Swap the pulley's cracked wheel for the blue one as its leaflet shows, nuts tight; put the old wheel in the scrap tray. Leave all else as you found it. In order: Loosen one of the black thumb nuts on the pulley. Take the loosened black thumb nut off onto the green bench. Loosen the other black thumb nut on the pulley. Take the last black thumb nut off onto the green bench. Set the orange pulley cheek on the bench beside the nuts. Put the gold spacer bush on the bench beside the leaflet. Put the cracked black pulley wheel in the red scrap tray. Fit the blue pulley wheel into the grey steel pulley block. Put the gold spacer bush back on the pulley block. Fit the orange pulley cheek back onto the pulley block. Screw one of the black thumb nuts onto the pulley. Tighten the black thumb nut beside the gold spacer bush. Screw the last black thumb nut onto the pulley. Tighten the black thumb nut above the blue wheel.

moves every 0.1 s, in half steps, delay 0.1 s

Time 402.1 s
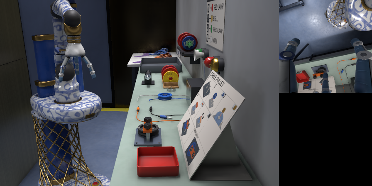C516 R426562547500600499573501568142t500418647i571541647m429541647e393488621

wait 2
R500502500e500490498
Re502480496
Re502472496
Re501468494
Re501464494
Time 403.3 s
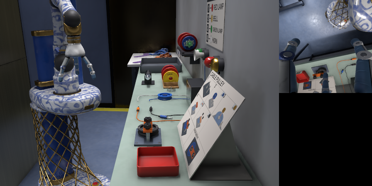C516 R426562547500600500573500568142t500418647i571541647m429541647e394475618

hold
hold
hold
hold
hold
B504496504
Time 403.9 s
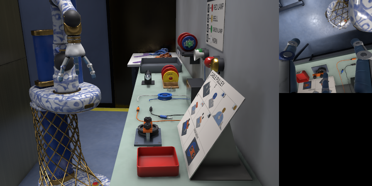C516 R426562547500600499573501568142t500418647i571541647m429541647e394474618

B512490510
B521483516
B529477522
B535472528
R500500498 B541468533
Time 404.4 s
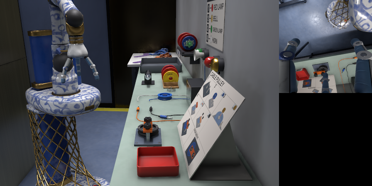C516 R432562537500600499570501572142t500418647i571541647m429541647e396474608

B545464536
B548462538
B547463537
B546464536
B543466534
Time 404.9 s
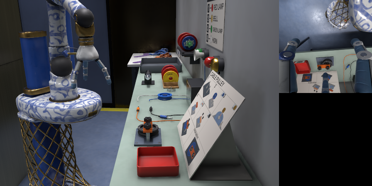C516 R447562514500600499560501580142t500418647i571541647m429541647e402474581

B537471529
B531475525
B522481518
B514488512
hold
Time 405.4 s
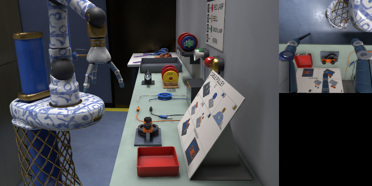C516 R460562500500600500552500585142t500418647i571541647m429541647e409474560

hold
hold
hold
hold
hold
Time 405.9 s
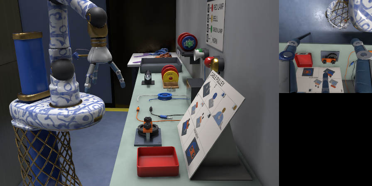C516 R460562499500600499552500586142t500418647i571541647m429541647e410474558

hold
hold
R506504499500520500500t500503500i497498500m503498500
R514508499500542500500t500509500i492496500m507496500
R524514498500572500500t500512500i490494500m510494500
R530520499500598500500t500511500i491495500m509495500
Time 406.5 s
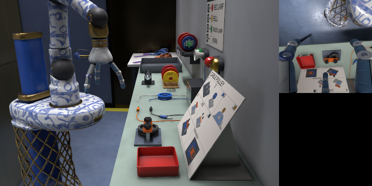C516 R462563500500600499563501577140t500422647i567539647m433539647e411474557

R534522499500612500500t500508500i491495500m509495500
R536522498500616500500t500506500i491495500m509495500
R536522496500616500500t500505500i491495500m509495500
R536524496500616500500t500505500i491494500m509495500
R534524499500616498500t500506500i491494500m509495500
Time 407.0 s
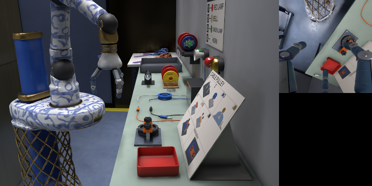C516 R470568499499600500600501491109t500436647i553531647m447531647e416475551

R534522499498616498500t500507500i491494500m509494500
R536522496498618500500t500508500i490495500m510494500
R536522496500616500500t500508500i490495500m510494500
R536524496500618498500t500508500i490494500m510494500
R534522499500616498500t500508500i489494500m511494500
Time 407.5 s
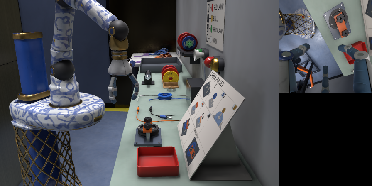C516 R480575498499600500541500409081t500446647i540523647m460523647e424478545

R536522498498616500500t500509500i489494500m511494500
R536524498498616500500t500512500i490494500m510494500
R536524498498616500500t500512500i495497500m505497500
R534522497500616498500t500513499i496498499m504498499
R534522497500616498500t500503499i497498499m503498499
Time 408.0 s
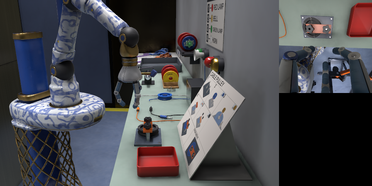C516 R489581497499600500441499420049t500461647i526515647m474515647e433481542

R534522497498616500500t500510497i485491494m515491494
R536522498498616500500t500502500i499500500m501500500e538518498
R536524498498616500500t500503501
R534526497500614500500t500499501i504502502m496502502
R532528499500606500500t500511496i488493494m512493494e548524515
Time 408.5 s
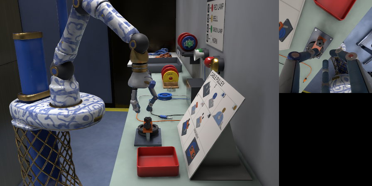C516 R499587497499600500401499512035t500470646i520512645m480512645e443486542

R522528500498574500500t500502500i502501500m498501500e547522528
R512524499498544498500e542520534
R504514500498518498500e524512524
hold
R500500498500500500500i502501501
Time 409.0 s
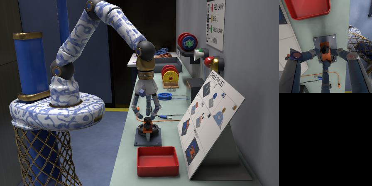C516 R504593496500600500424500565036t500473646i522513646m478513646e454491547

Rm499500501
R500500500
hold
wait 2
R500508502
R500518502e513508505
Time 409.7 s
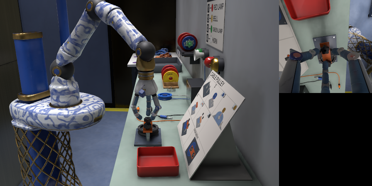C516 R504593496500600500424500565039t500472646i524514647m476514647e454491547

R502534502e525516510
R502544502t500502500i498499500m503499500e529520509
R500538502t500505500i496497500m505498500e525518508
R498526500m505497500e517514506
R498514500t500505500i496497500m505497500
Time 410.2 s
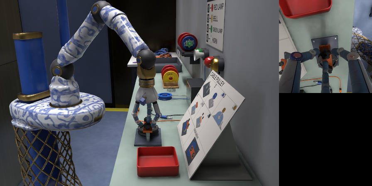C516 R504602497500600500424500565036t500474646i523513647m478513647e460495549

Rt500500501i495498500m505497500
Rt500499500i499500500m505497500
Rt500501499i499500499m501499499
Rt500507497i494497497m506497497
Rt500510496i489494495m509495495
R500498500500494500500t500509497
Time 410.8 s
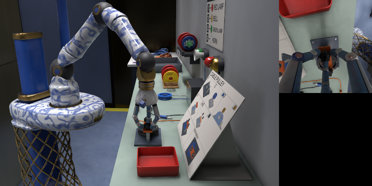C516 R504603497500600500424500565028t500477646i520511647m483510647e461496549

R500498500500466500500i490494496m509494496
R500498502500432500500i491494496
R500498502500404500500m509494495
R500498502500388500500t500509497i490493495m511494495
R500498502502382500500t500510496i488493494m512493494
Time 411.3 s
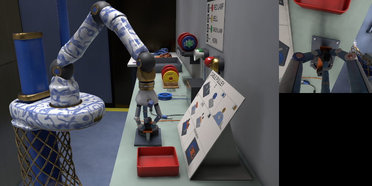C516 R504604496500600499404500528026t500478646i519510646m483509646e459495547

R500498502502378500500t500511495i486492493m513492493
R500498504502378500500m512492493
R500496504500380498500t500511496
R500496504502380498500m512491493
R498496504502380500500
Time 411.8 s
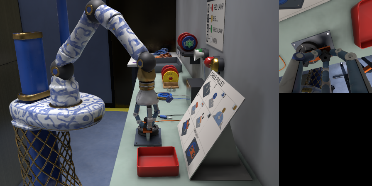C516 R504603496500600499430499428025t500479646i519511646m484510646e454493540

R498498504500380500500
R498498504500380500500
R498496504502380500500
R498496502502380500500
R498496502502378500500
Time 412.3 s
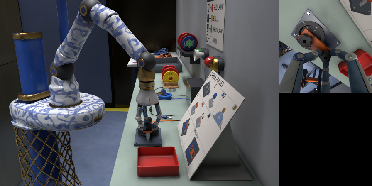C516 R504603496500600499530499405025t500480646i518512646m483511647e450493534

R498496502500380500500
R498498502500380500500
R498496502500380500500t500509496i488490494
R500496502502382500500
R500496502502380500500
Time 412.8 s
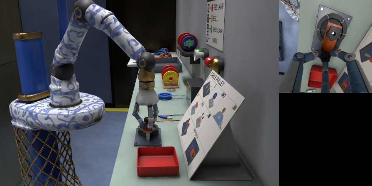C516 R504603497500600499599500483025t500480646i517511646m482510647e445493527

R498496500500380500500i489491494m515492492e477508466
R500496500500380498500
R500496500502380498500
R500496502500380500500
R502496502500382500500
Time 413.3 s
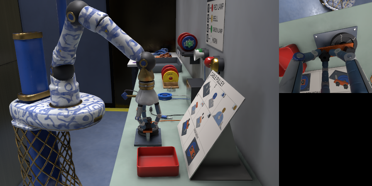C516 R504603497500600500560500580025t500478647i518509646m483509646e440496519

R502496502500382498500
R502496502502382498500
R502496502500382498500t500512495i487494494m512492494
R502496502500380498500
R502496504500380498500
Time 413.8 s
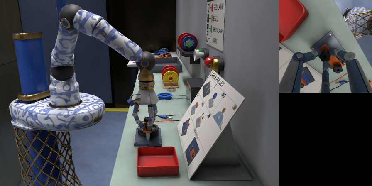C516 R504603496500600500459500591025t500478647i519509647m484510646e435499511

R504496504500394500500
R505496506500414500500t500509496i489495495m509493495
R503496506502450498500t500503499i496498499m503497499
R503496506t500499500i500499500m499500500
Rt500498500i501500500
